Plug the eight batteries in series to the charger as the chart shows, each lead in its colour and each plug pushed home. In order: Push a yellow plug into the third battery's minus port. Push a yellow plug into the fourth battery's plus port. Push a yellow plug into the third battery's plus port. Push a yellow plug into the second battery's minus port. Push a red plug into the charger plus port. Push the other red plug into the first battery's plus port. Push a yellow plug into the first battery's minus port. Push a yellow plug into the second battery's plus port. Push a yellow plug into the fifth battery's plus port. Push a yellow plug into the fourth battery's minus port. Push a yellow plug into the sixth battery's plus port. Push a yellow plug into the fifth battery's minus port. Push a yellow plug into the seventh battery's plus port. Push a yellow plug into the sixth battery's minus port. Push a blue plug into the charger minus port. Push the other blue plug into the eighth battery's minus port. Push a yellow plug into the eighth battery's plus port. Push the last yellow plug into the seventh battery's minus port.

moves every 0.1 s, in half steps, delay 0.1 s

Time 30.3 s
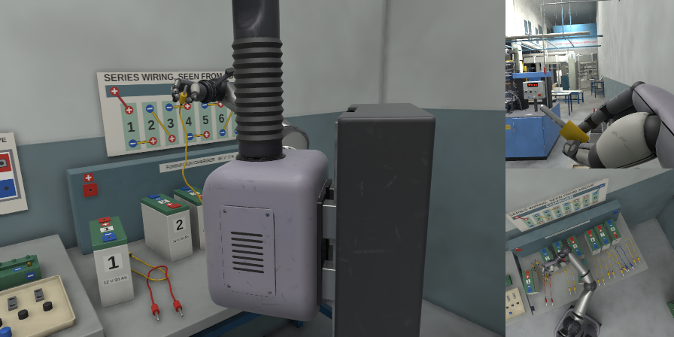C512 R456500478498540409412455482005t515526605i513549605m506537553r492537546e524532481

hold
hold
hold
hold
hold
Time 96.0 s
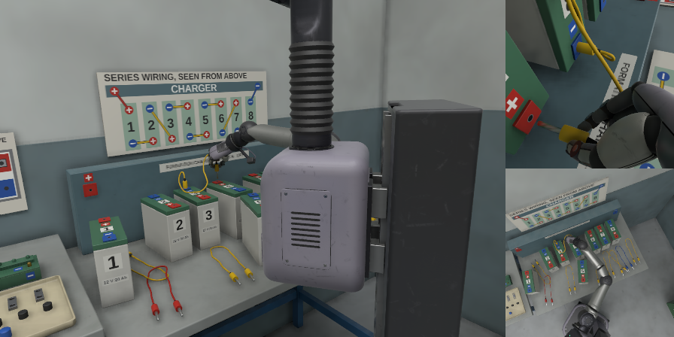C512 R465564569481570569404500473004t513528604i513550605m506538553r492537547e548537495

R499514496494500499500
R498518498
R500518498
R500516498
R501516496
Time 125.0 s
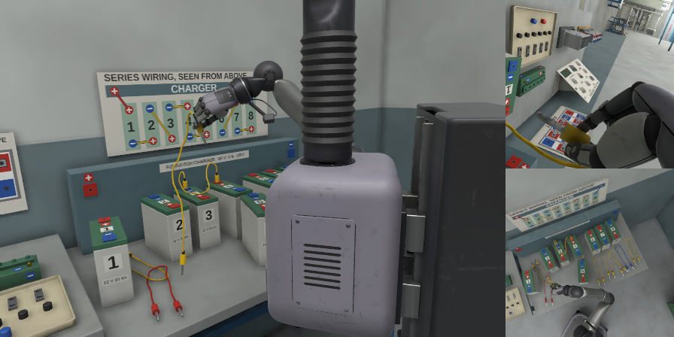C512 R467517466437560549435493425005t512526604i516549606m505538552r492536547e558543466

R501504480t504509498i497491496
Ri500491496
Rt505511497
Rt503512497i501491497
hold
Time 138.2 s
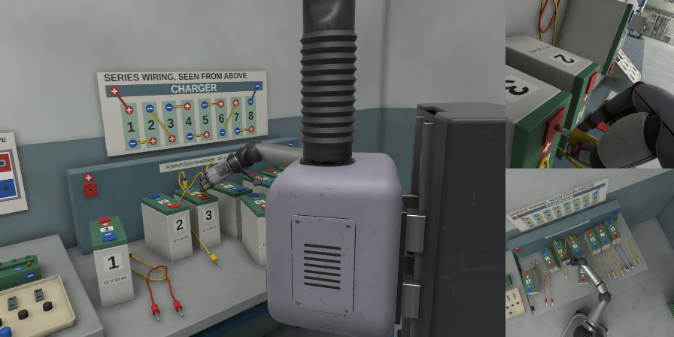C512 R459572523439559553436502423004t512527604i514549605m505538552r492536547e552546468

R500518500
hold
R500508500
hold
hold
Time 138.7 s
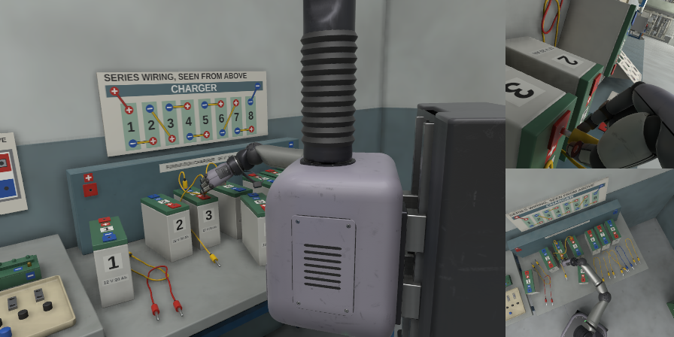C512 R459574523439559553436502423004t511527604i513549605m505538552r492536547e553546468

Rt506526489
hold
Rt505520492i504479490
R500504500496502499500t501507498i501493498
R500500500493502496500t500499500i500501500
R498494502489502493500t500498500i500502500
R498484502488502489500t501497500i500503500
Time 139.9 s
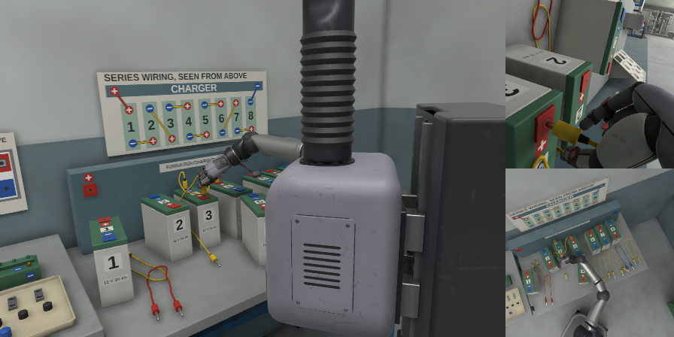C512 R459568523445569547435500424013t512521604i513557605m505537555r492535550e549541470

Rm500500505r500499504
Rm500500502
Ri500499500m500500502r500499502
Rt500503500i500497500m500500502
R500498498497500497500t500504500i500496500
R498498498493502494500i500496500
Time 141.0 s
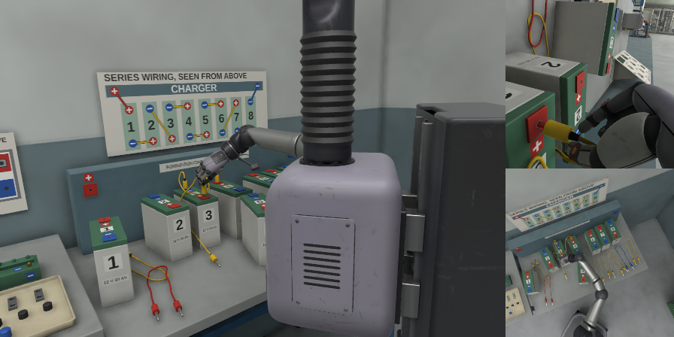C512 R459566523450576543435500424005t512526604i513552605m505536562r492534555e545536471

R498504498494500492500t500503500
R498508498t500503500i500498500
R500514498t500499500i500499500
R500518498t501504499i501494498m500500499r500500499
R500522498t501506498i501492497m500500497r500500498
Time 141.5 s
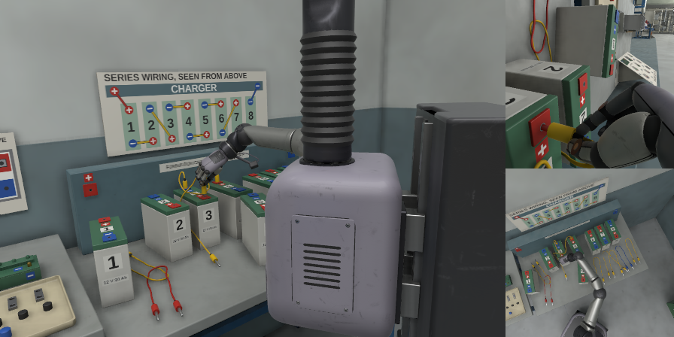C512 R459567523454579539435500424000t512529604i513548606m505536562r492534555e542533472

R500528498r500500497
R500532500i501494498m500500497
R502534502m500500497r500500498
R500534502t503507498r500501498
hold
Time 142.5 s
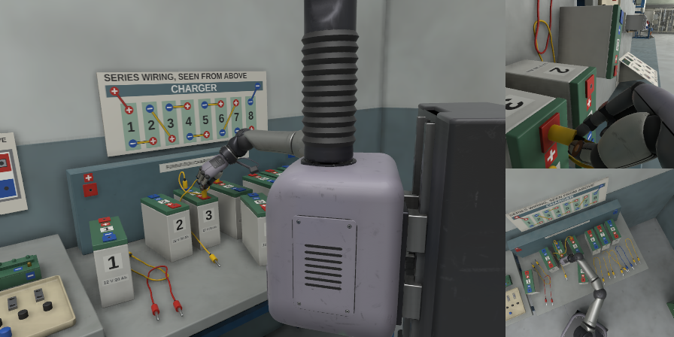C512 R459571523453579540435500424000t511529604i514547605m506537557r492535551e542534472

R524436477498500498500t500497500i500502500
R543420448494502492500t500495500i500503500
R559426419489506485500t500489500i499512500m500500502r500500502
R573450398483512476500t501485500i499518500m500499503r500499503
R578474384478516468500m500500504r500499504
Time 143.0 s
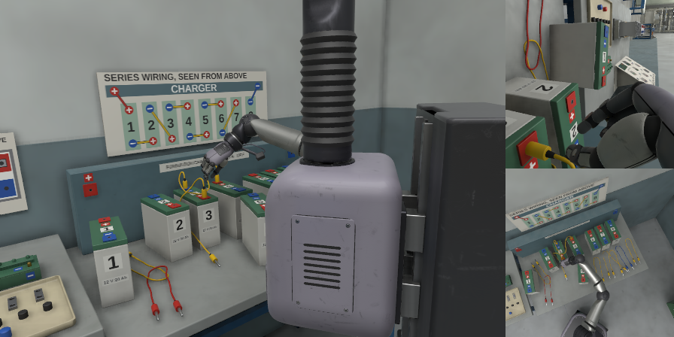C512 R466560514458583536434500425011t511522604i513553605m506536558r492534552e548540470

R581490379475518464500t501493500m500500502
R577498380475518464500m500501502
R567500394477516468500
R552502413481514473500
R533502444
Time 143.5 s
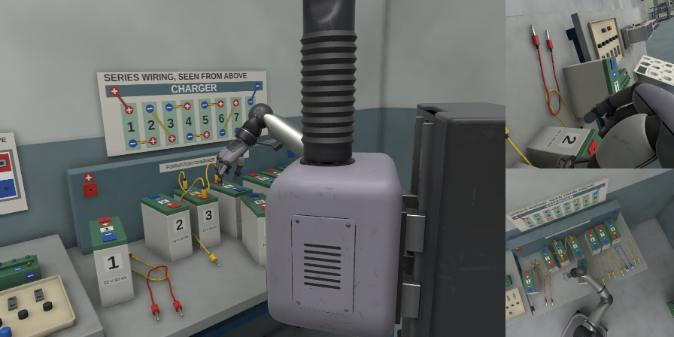C512 R481558492481595526426504433027t512512604i513566605m506537562r492534555e557552465

R517500469492504490500
hold
R501500494
hold
hold
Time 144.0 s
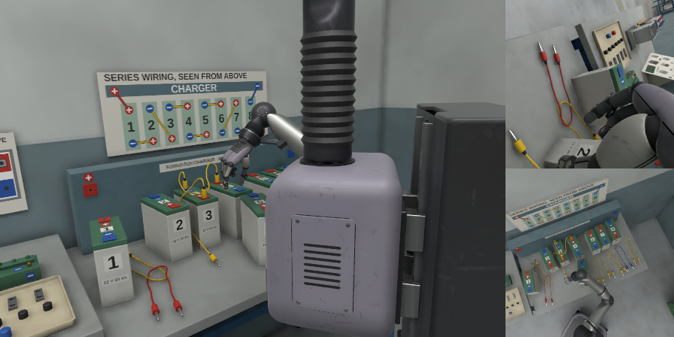C512 R485558487488597523424506435027t512512604i513566605m506537562r492534555e559554464

hold
B501499500
B507494500
B518484500
B528476500
B532473500
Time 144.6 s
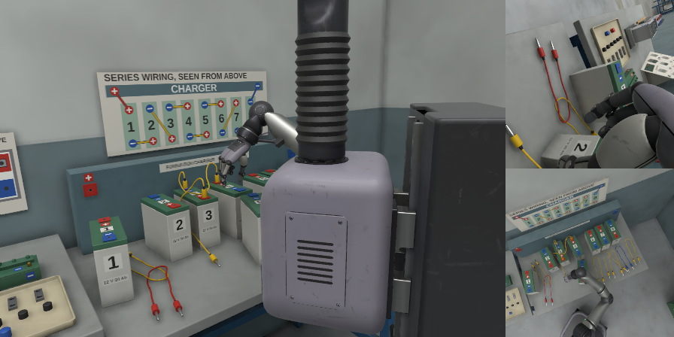C512 R482558491488597523424506435027t512512604i513566605m506537562r492534555e557554468

B527477500
B515487500
hold
hold
hold
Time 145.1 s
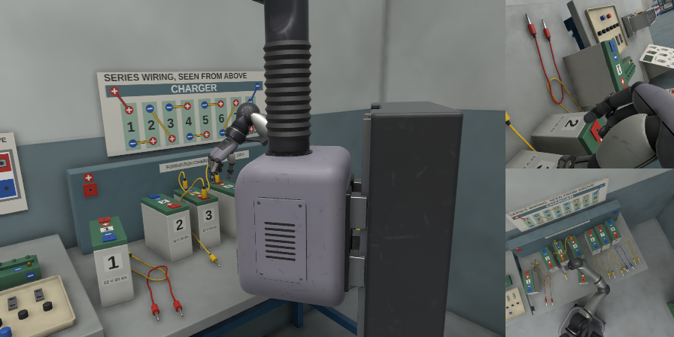C512 R475558503488597522425506435027t512512604i513566605m506537562r492534555e549554480

hold
hold
hold
hold
R485512484495506495500
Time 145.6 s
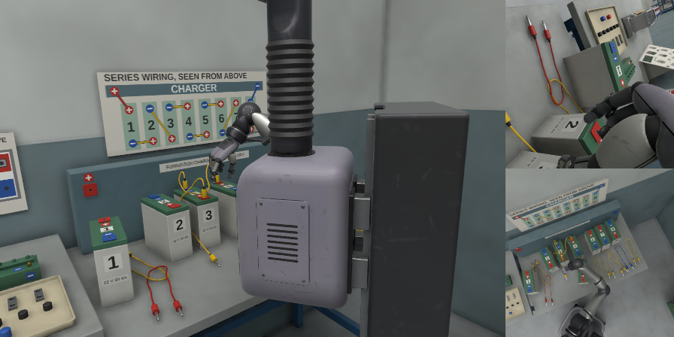C512 R475558503488597522425506435027t512512604i513566605m506537562r492534555e550554480

R468532470488512489500
R447562455480522481500
R438588449473532473500
R443616460466538468500
R458636478463542465500
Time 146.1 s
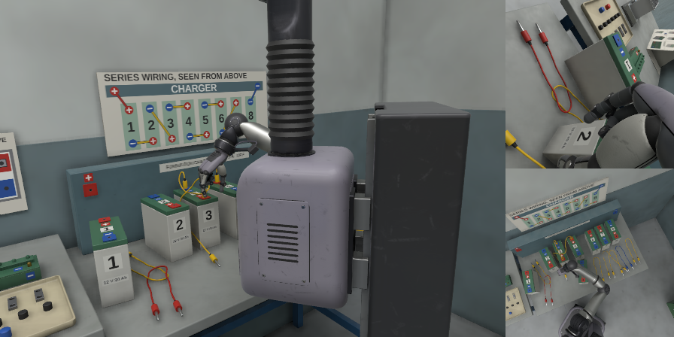C512 R468569496501599512418508444027t512512604i513566605m506537562r492534555e548552481

R482648506462542467500
R504650528466540470500
R513642532474530478500
R515628526485520484500
R509602514
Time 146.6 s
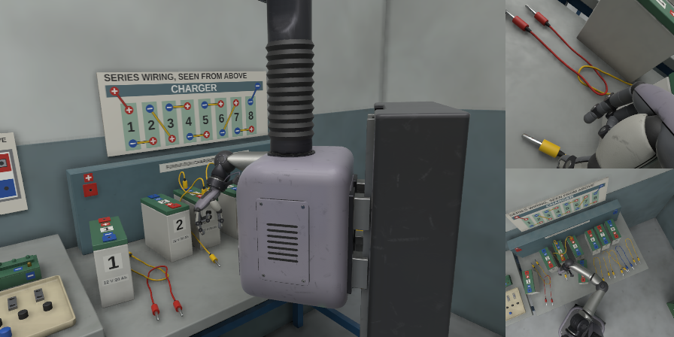C512 R466597497522596485408515463027t512512604i513566605m506537562r492534555e544546484

R505574507
R502544502
hold
hold
hold
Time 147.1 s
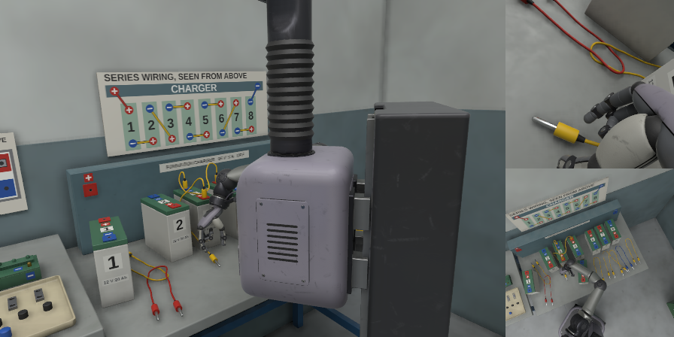C512 R467610498524596483408517466027t512512604i513566605m506537562r492534555e541544485

R500500498
hold
R499502496t501505500i500496500
R492518490498500500500t501506500i500495500
R485536484i500495500
R487540487498502500500t500504500i500495500
R494534492t500503500i500495500
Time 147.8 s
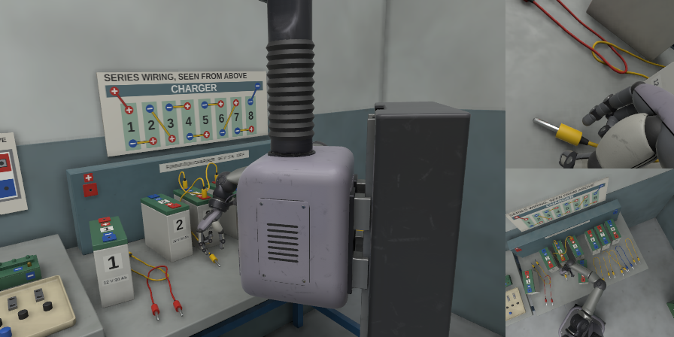C512 R466612497524596483408517466020t513517604i513562605m506537562r492534555e539542486

R499520496t500503500i500495500
Rt500503500i500495500
Rt500503500i500495500
Rt500503500i500495500
Rt500504500i501495500
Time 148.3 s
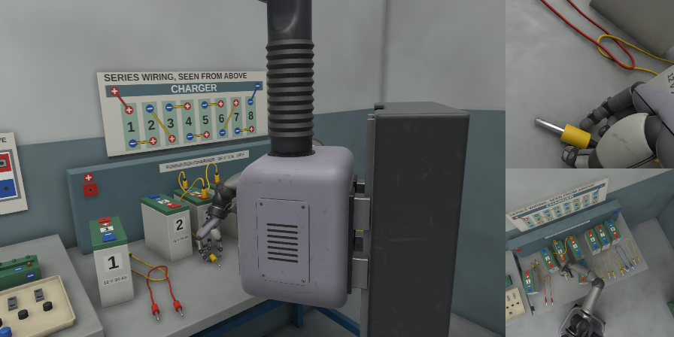C512 R465617496524595482407517467012t513521604i513555605m506537562r492534555e536540487

Rt500504500i501495500
Rt500504500i501495500
Rt500502500i500498500
Rt500505499i500494498
R498494498t501510497i502489496m500500497r500500498
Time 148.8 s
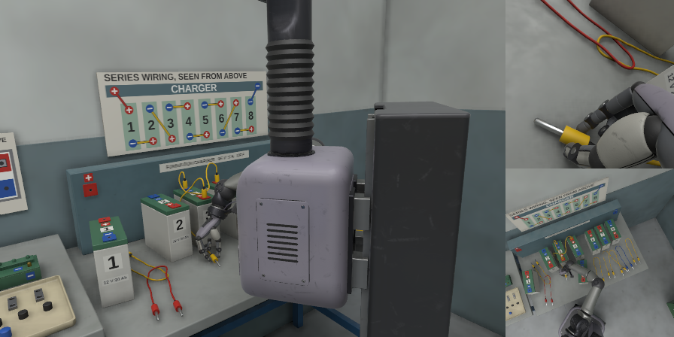C512 R465617496524595482407517467007t513525605i513550606m506537562r492534555e536540487

R501482496t501515495i502485494
R501464494r500500497
R501432488502498502500t501515495i503485494m500500497
R499400485507498506500r500500498
R493370486520496513500m500500497r500500498
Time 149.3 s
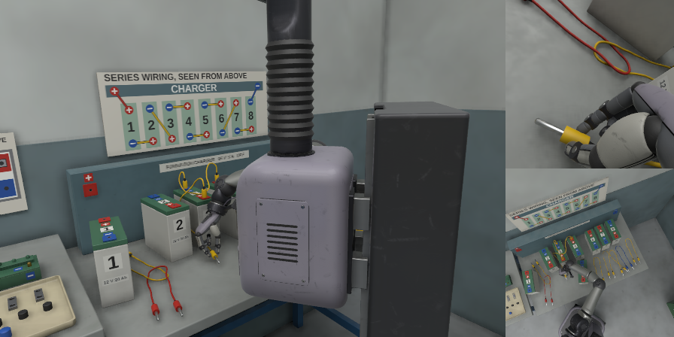C512 R465612496523596482407516466004t513526604i513549605m506537559r492534552e540543486

R486348489532494520500m500500497r500500498e540544478
R472340496547492529500
R458342505559492536500t503514496m500500498r500500498
R443354518566490542500
R430370529570488545500m500501498r500501498
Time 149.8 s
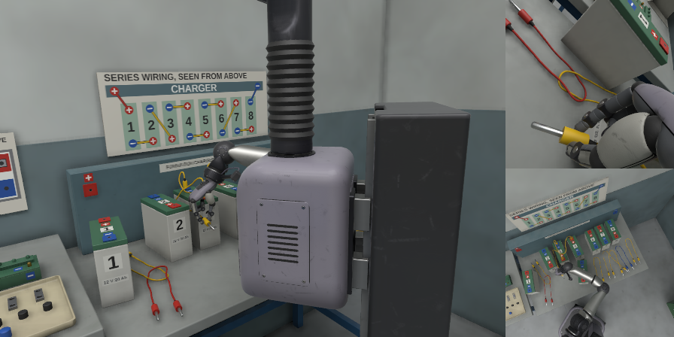C512 R461584495509599506407510465004t512526604i516548605m506537555r492534550e547550482

R418386543571488547500
R407402557571488547500
R398422571571486547500t503515495r500501499
R389440583571486547500
R384462595569486547500
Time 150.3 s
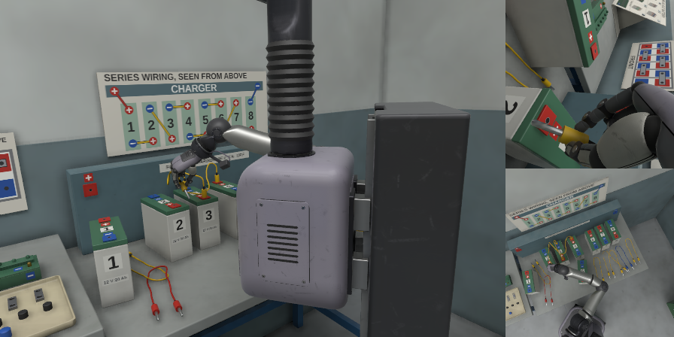C512 R443561506477583551408499460005t513526604i516548605m506538553r492535548e543545484

R383482601566488544500
R396514595554492535500
R413540583541494526500
R442554559527494516500t504515495r499501500
R463554535
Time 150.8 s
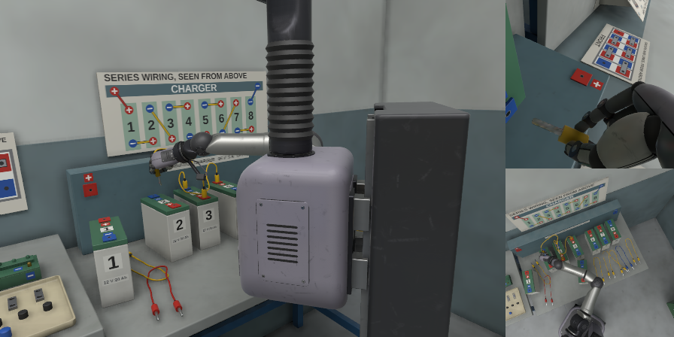C512 R421557526455547576412492452004t513526604i516548605m506538553r492535547e532534488

R482540516
hold
hold
hold
R500500498
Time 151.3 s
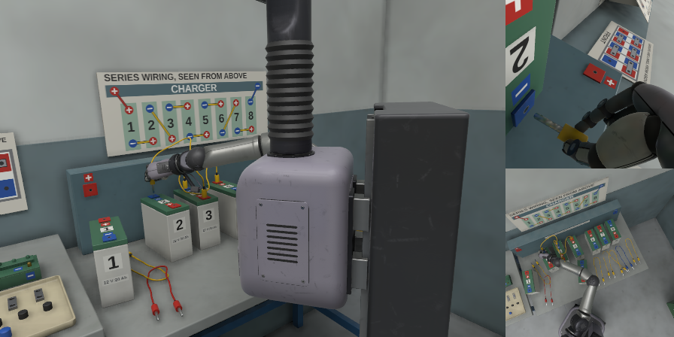C512 R416564531451541577414492450005t516526604i516548605m506538553r491536547e527532488

hold
hold
R499504494504500501500
R500510492510500500500
R500514492512500503500
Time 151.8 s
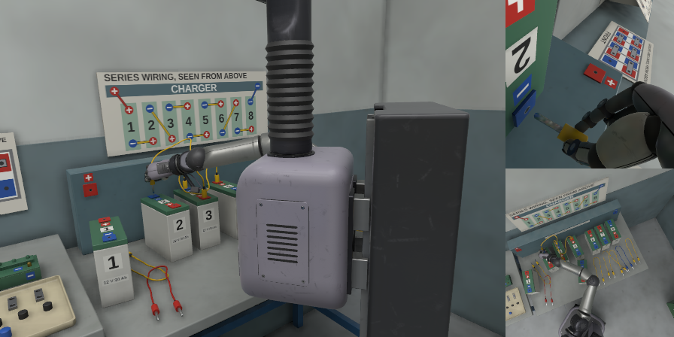C512 R416564531451540578414492450005t516526604i516548605m506538553r491536547e527533488

R501516494
R501514496
hold
hold
hold
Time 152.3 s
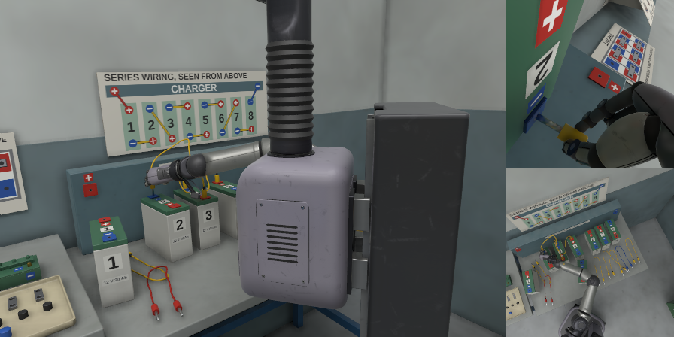C512 R416567530451536579414494450005t516526604i516548605m506538553r491536547e527536489

hold
R500500498498500498500
R500502498493500494500
R502504498488500491500
R500508498480500487500
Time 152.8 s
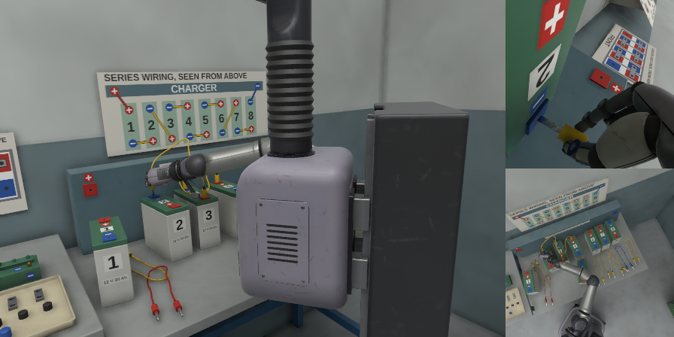C512 R416568530451538579414494450005t516526604i516548605m506538553r491536547e527535489

R498512498474500486500
R500514502473500484500e463428494
R503516507473502484500e468448495
R502510511480502489500t498505499i499497499e480476498
Rt497501500i498500501m500499502r501499501e490494500
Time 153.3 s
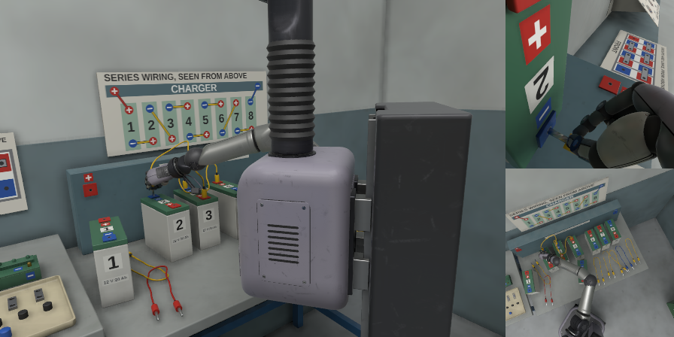C512 R416571529456555571413495450000t516532603i516541603m506538553r491536547e522526488

Rm500499503r501499502
Rm500499503r500499503
Rm500500503
hold
hold
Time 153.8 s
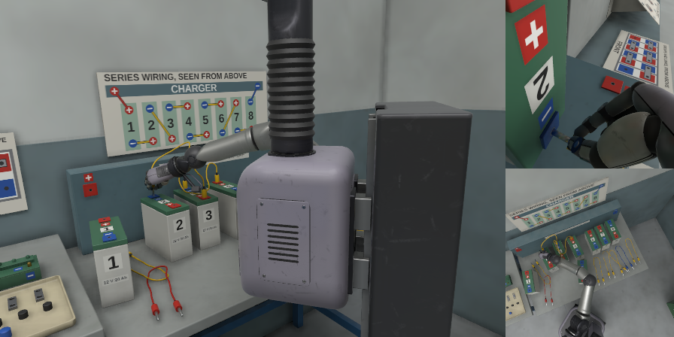C512 R416571530457558569413494450000t514531603i514544605m506537557r491535550e521525488

hold
R498500502
hold
R498500502500500500500
hold
Ri501497498r500500501
Rt499499500i500500499m500499501r500499502
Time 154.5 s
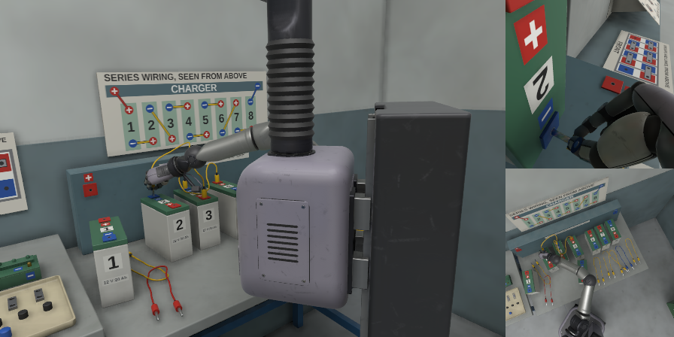C512 R416571530457559568413494450000t514531603i514544605m506537557r491535550e521525488

Rt499493501i499509501m500499503r501499503
Rt499488501i499515501m500500505r500499504
R498502500t499488501i499516501m500500502r500500504
Rt499491500i499511500m500500502
Rt500496500i500505500r500500501
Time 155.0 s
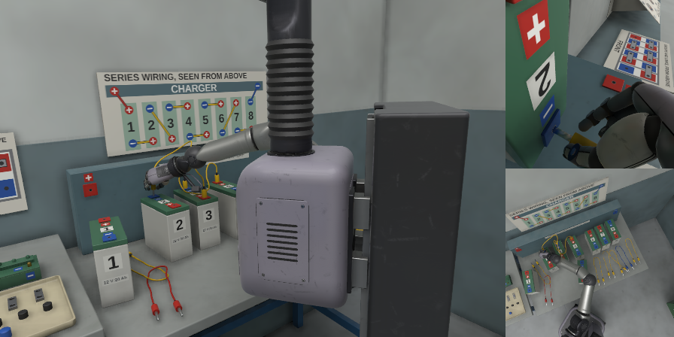C512 R416572530457559569413494450013t513522604i513556605m506537561r491534554e521525488

Ri500501500
R501498496
hold
hold
hold
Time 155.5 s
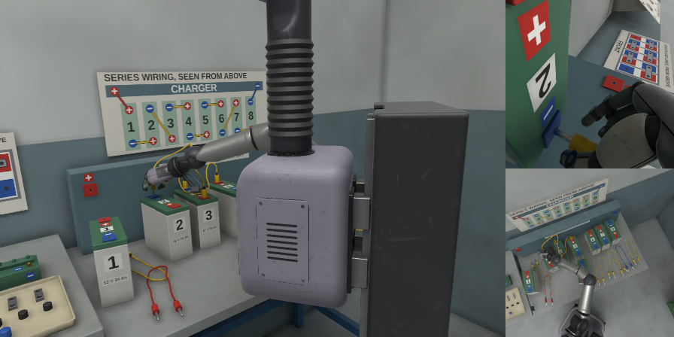C512 R416572530457559568413494450019t513517604i513561605m506536562r491534555e521525488

hold
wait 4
R500498498501500494500
R500498500501498488500
R497492503498498483500
R497486505491498484500
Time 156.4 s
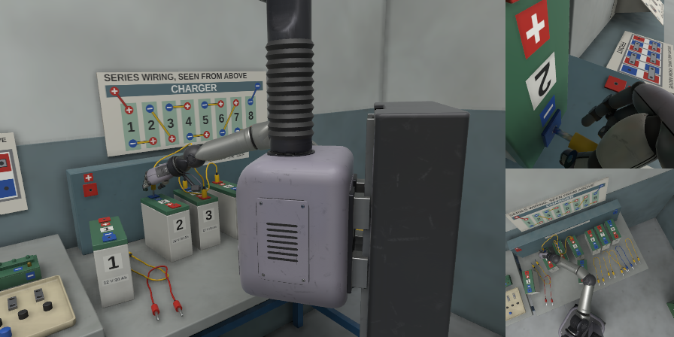C512 R416572530459560568413497450019t513517604i513561605m506536562r491534555e521524488

R497466503485500486500
R498448502482500490500
R498450498485500493500
hold
hold
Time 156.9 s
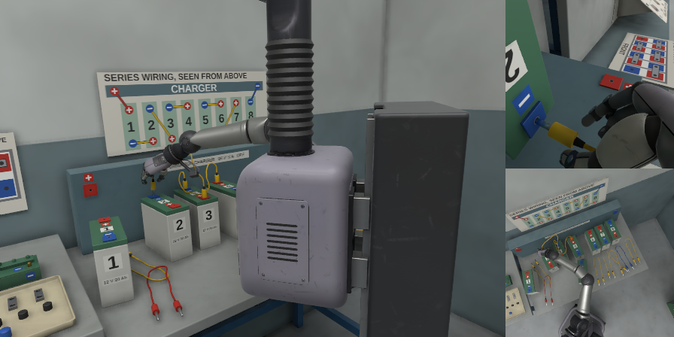C512 R416565531464569562413500450019t513517604i513561605m506536562r491534555e518523488

R500494498
hold
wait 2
R502496500497500497500t500503500i500498500
R501496504493500494500t500505500i500496500
R501496504489500493500i500496500
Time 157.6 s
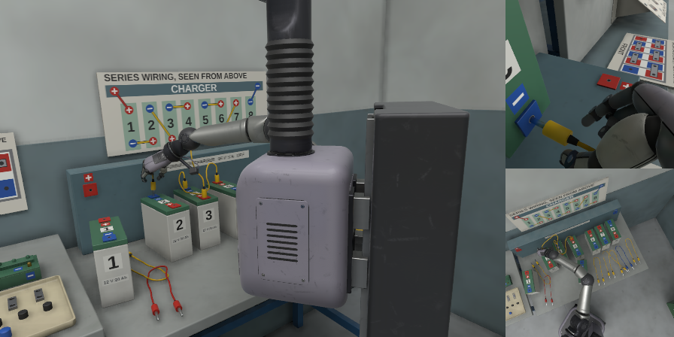C512 R416564531464570561414500450018t513518604i513561605m506536562r491534555e518522487

R500496502487498493500t500504500i500496500
R500496500485500493500t500504500i500496500
R500498500485500493500t500504500i500495500
R500500498489500493500i500495500
R498502498493500494500t500504500i500495500
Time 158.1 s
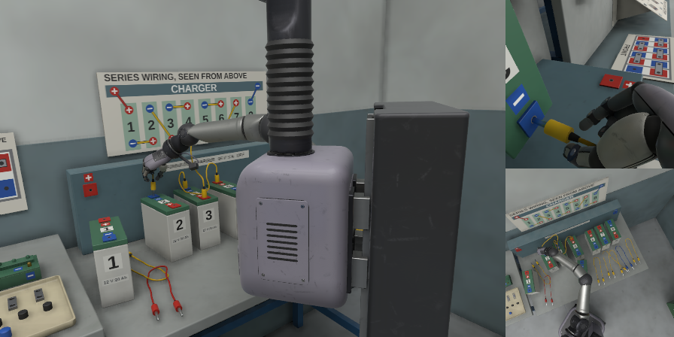C512 R416564532468577555414500450009t513524604i513555605m506536562r491534555e514522487

R500508498t500504500i500495500
R501514496t500504500i501495500
R501526496t500504500
R501536496t500501499i500497499
R501540496t501505498i501493497m500500499r500500499
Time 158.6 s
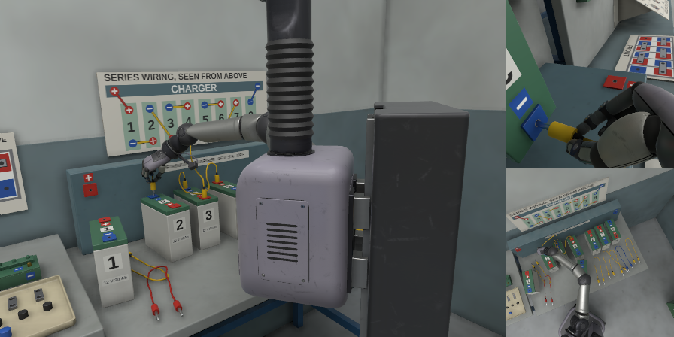C512 R416566532469579552414500450002t512529605i513549606m506536562r491534555e513522487

R500538498t504507498i501491497m500500498r500500497
R498532500t504510498i502489497m500500497
R500524498t502511497i502488496r500500498
Rt502513497i502487496m500500497r500500498
hold
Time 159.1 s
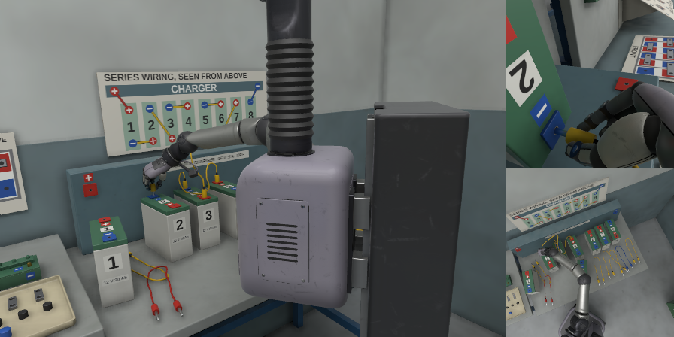C512 R416572531470580552414500450004t512527605i513550606m506536559r491534552e512524487

Rt502514496i502487495m500500497r500500498
hold
Ri502486495m500500497r500500498
hold
Rr500501498
R500502498497500497500t502509497i502492497m500500501r501500500
